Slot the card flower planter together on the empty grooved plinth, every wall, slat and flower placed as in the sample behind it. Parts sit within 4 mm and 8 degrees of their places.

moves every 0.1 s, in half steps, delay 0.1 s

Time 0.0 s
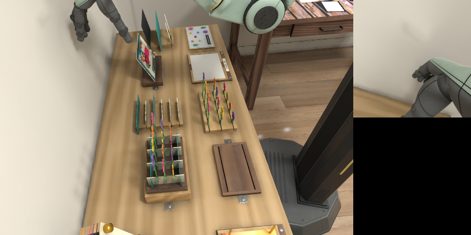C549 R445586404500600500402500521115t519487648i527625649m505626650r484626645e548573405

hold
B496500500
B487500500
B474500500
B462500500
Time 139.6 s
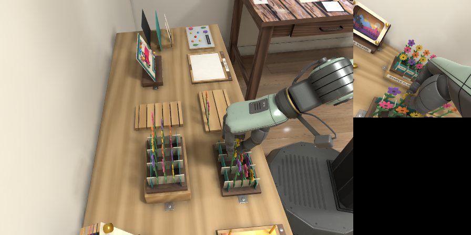C549 R528628337487599501402487516000t519545649i523564651m508554575r486552567e631599387

Rt501493500i499510500m500499504r500498503
R500490500i499508500m500498508r500497507
R501466498t500497500m500499508r500497508
R498448509t499501500i499501500m500500504r500499507
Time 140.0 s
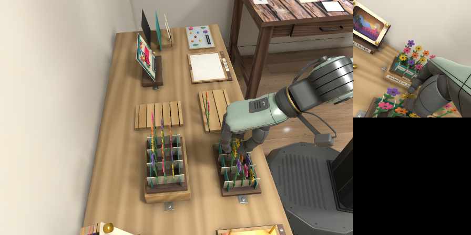C549 R528627337487599501402487516005t520538649i522572651m508552581r486549572e631599386

R491442534m500500503r500500505
R485450562500498500500m500500503
R480470588r500500502
R478488604m500500503
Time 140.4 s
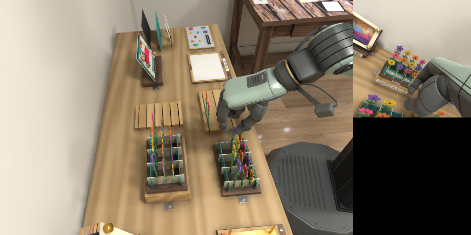C549 R526615346487599501402487515004t519540649i521572651m508553586r486549579e629599387

R477498608500500497500
R475504607m499500502
R476510606m499500502
R478516604502498501500m500500501
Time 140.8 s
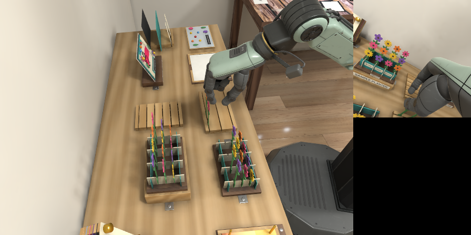C549 R520615370488599500402488515003t519540649i521572651m508552589r486549579e631600393

R477526601
R481534587500500500500
R489542557
R494538528
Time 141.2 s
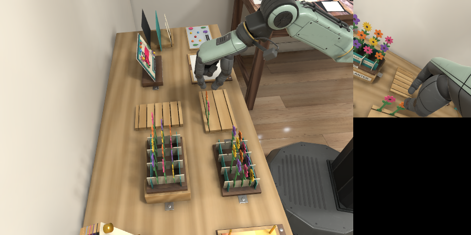C549 R516622391489599500402489514003t519540649i521572651m508552589r486549579e632600397

R498520509
hold
R500500500
hold
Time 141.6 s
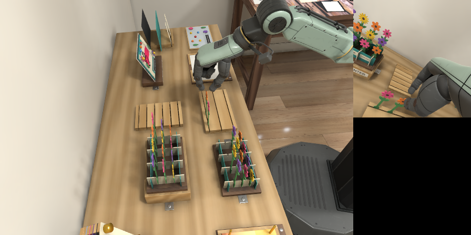C549 R516626393488599500402488514003t519540649i521572651m508552589r486549579e634600398

R500504500
R501510498
R501518498
R500528500
R499530502t500503500i500496500
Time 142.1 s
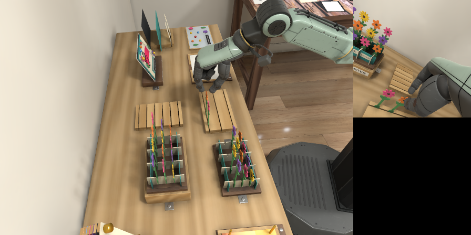C549 R516628393488599500402488514003t519540649i521572651m508552589r486549579e635601398

R499524502t500505500i500494500
R500514500t500505500i501493500
Rt500505500i501493500
Rt500505500
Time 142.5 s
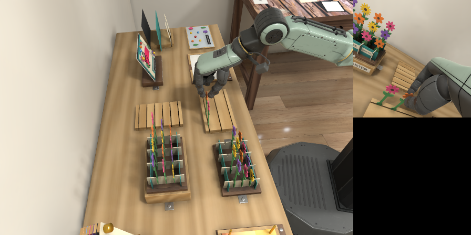C549 R516633393488599500402488514000t519544649i522567651m508552589r486549579e636601398

R500500500t500505500
Rt501504498i501494498
R500500500t501510496i502489496m500500497r500500497
R500498500t502515494i503484494m500499496
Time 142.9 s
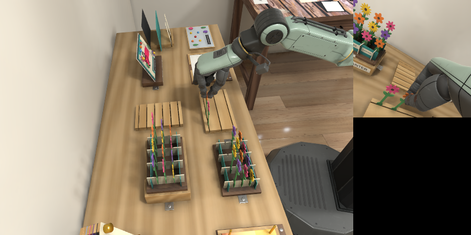C549 R516633393488599500402488514000t519546649i522563651m508552589r486549579e636601398

R500488500t502518493i502487495m500500496r500500496
R500472500t502518494i501489496m500500496r500500497
R505452496t502517494m500500496r500500497
R517430488m500500496r500500497
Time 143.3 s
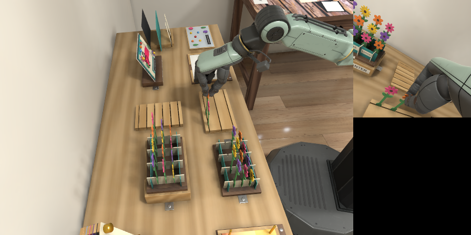C549 R516630393488599500402488514000t519545649i523559649m508552584r486549575e635601398

R529422469m500500496r500501497
R537434445
R536450424m500500496r500501497
R530466406
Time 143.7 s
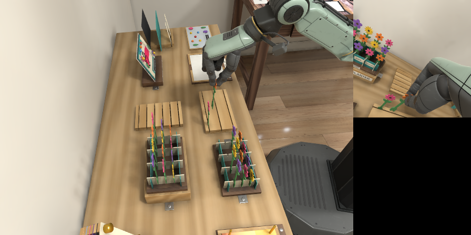C549 R521615386488599500402488514000t519545649i523560650m508552580r486550571e635601397

R520480396i502489496m500501498r500501497
R513490391
R509504393
R509526401
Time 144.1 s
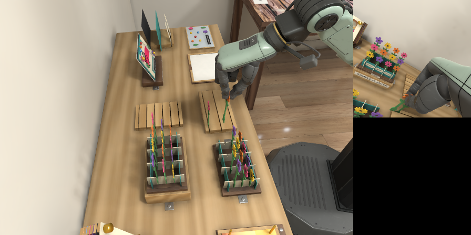C549 R526610365488599501402488514000t519545649i523560650m508553577r486551568e632600393

R507544422
R504550455
R502544484
R501524498
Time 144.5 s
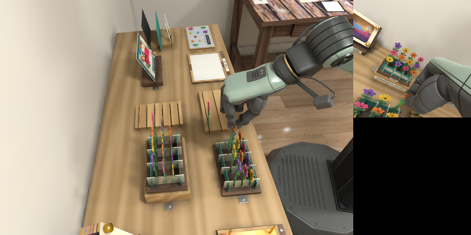C549 R528618347488599501402488514000t519545649i523560650m508553577r486551568e631600389

hold
Rt503517494m500501499r500501499
hold
hold
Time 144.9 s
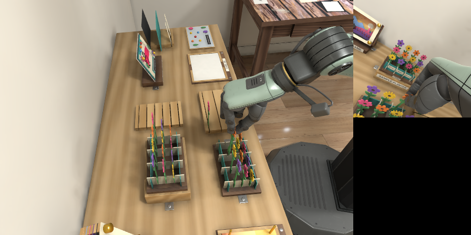C549 R528621347488599500402488514000t519545649i523560650m508554576r486551568e632600390

R496500502498502496500
R493502502498504493500
R494508501
R497512500
